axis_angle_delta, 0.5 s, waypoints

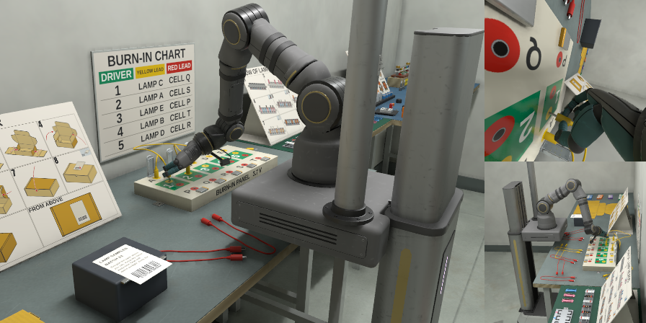R 502 15 59, 78 22 -59, -25 97 3, 1, tips 13 29 90, 17 47 91, 6 38 53. Base. Camera -308 905 499, 51 -80 -32, -84 -54 2

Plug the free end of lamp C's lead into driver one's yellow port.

position: -0.2 -0.2 -0.6; rotation: -0.39 0.91 -0.15 0.3; gripper: 0.0; thumb: 0.3 1.2 -0.6; index: 0.1 -1.1 -0.7; middle: 0.0 0.0 0.1
base: 0.0 0.0 0.0
